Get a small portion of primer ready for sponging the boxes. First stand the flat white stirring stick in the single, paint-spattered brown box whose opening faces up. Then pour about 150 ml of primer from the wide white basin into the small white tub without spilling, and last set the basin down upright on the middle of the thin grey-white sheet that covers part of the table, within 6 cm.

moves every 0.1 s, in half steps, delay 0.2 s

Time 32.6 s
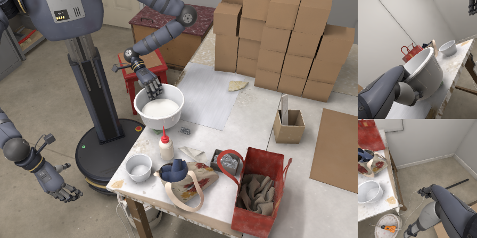C547 R394722388528584546545531416096t515488623i521606624m504606625r487607622l472604602e317648442 L453729500526589463453545576000t515465624i520453625m504451623r487445621l473427609e498660557

L440478450507506505500e476520445
L442476445510504506500e474516437
L444474441513502507500e472514438
L447474442514500509500e470512439
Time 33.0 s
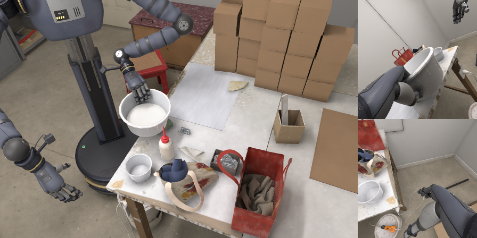C547 R394722388527584546545531416096t515488623i521606624m504606625r487607622l472604602e317648442 L440726490520593470456536582000t515465624i520453625m504451624r487445621l473427609e494665547

L452470444514500509500
L460468446515500508500
L469464449516500509500
L477462451516500509500
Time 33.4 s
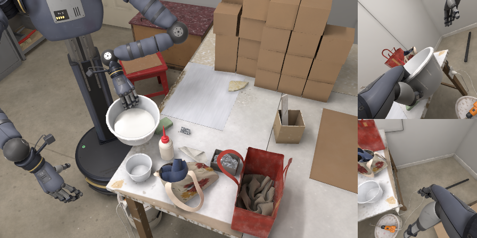C547 R394722388528584546545531416096t515488623i521606624m504606625r487607622l472604602e317648442 L430722479513597481454523586000t515465624i520453625m504451624r487445621l473427609e488667534

L486460453516500509500i498523487r501502500e493476456
L490458455516500509500e498464454
L492458459516500509500e498466458
L495462464514500509500r500504499e497474468
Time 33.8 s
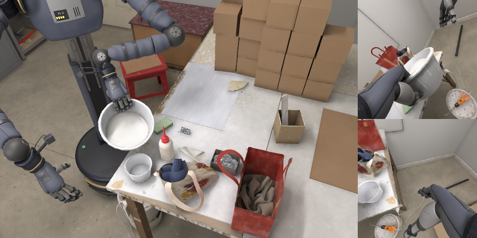C547 R394722388528584546545531416096t515488623i521606624m504606625r487607622l472604602e317648442 L424715468504600500453502588000t515465624i520453625m504451624r488445622l473427609e485664524

L498468470510500506500e496480475
L499472476506500503500e497486481
L499480485503500501500e498490488
L497486490e498494492
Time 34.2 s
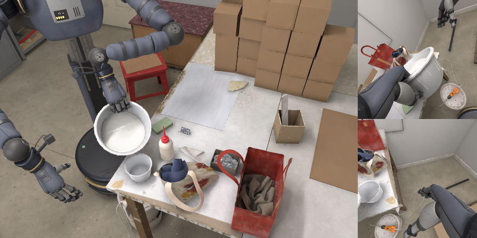C547 R394722388528584546545531416096t515488623i521606624m504606625r487607622l472604602e317648442 L423709461497599512453488587000t515465624i520453624m504450624r488445622l473427609e484658516

L500490496495500498500e501496497
L500492500492500497500
hold
hold
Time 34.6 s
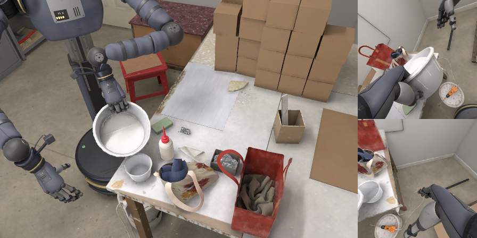C547 R394722388528584546545531416096t515488623i521606624m504606625r487607622l472604602e317648442 L422707459495599515453484587000t515465624i520453624m504450624r488445622l473427609e483657514

hold
Lm500504497r500505498
hold
hold
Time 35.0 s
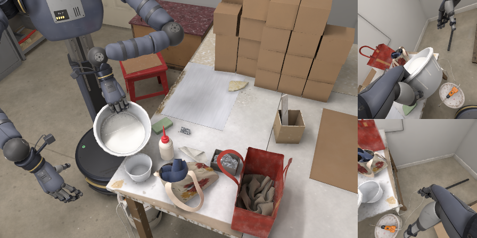C547 R394722388528584546545531416096t515488623i521606624m504606625r487607622l472604602e317648442 L423707459495599514453485587000t515465624i520453625m504451624r488445622l473427609e484657515

hold
Lm501504498l500502500
hold
hold
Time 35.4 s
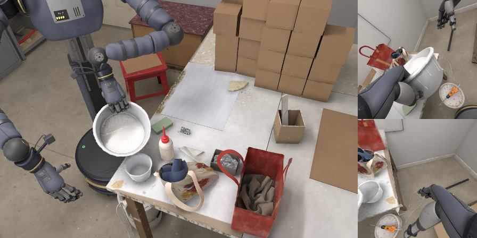C547 R394722388528584546545531416096t515488623i521606624m504606625r487607622l472604602e317648442 L423707459495599514453485587000t515465624i520453625m504450623r487446622l473427609e484657515

hold
hold
hold
hold
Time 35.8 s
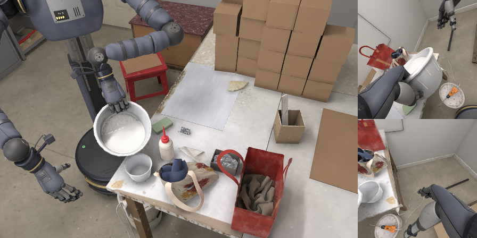C547 R394722388528584546545531416096t515488623i521606624m504606625r487607622l472604602e317648442 L423707459495599514453485587000t515465624i520453625m505451623r487446622l472428609e484657515

L498494501494500497500
hold
hold
hold
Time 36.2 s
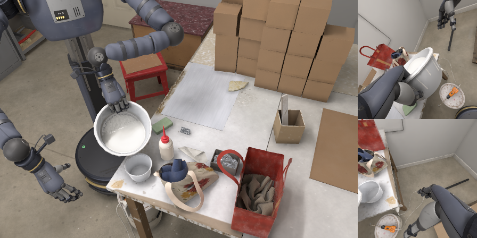C547 R394722388528584546545531416096t515488623i521606624m504606625r487607622l472604602e317648442 L423707459496599513453486587000t515465624i520453625m505451623r487446622l472428609e484657515

hold
L500492500t504462480m500503498l501502500
hold
hold
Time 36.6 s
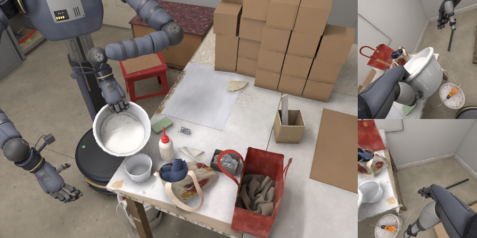C547 R394722388528584546545531416096t515488623i521606624m504606625r487607622l472604602e317648442 L422707459496599513453486587000t515465624i520453625m505451623r487446622l472428609e483657515

hold
hold
hold
hold
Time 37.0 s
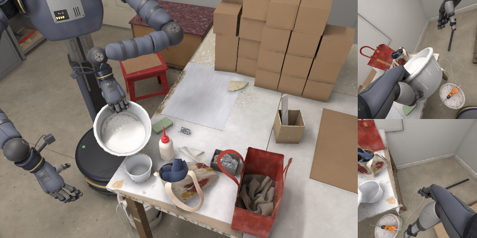C547 R394722388528584546545531416096t515488623i521606624m504606625r487607622l472604602e317648442 L423706459496599513453486587000t515465624i520453625m504450623r487446622l473429609e484657514

hold
hold
hold
hold
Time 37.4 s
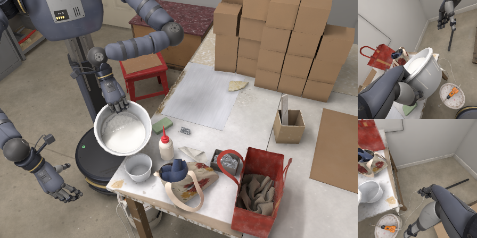C547 R394722388528584546545531416096t515488623i521606624m504606625r487607622l472604602e317648442 L423706459496599513453486587000t515465624i520453625m504450623r487446622l473430609e484657514

hold
hold
hold
Li498524486m500502499
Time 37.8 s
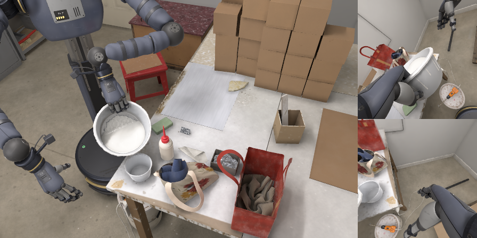C547 R394722388528584546545531416096t515488623i521606624m504606625r487607622l472604602e317648442 L422706459496599513453486587000t515465624i520453625m504450623r487446622l473429609e484657514

hold
hold
hold
hold
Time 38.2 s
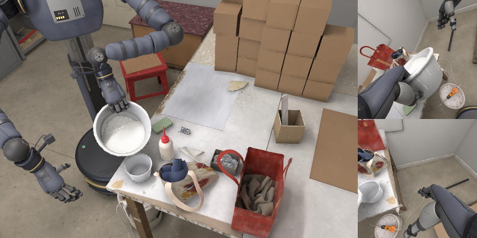C547 R394722388528584546545531416096t515488623i521606624m504606625r487607622l472604602e317648442 L422706459496599513453486587000t515465624i520453624m504450623r487446622l473429609e484657514

hold
hold
hold
hold
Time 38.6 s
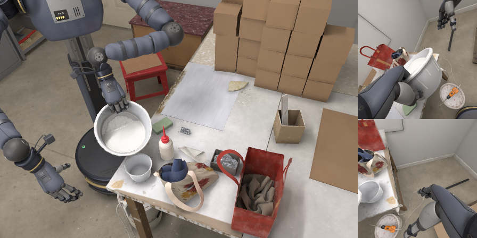C547 R394722388528584546545531416096t515488623i521606624m504606625r487607622l472604602e317648442 L423706459496599513453486587000t515465624i520453624m504450623r487446622l473430609e484657514

hold
hold
hold
hold
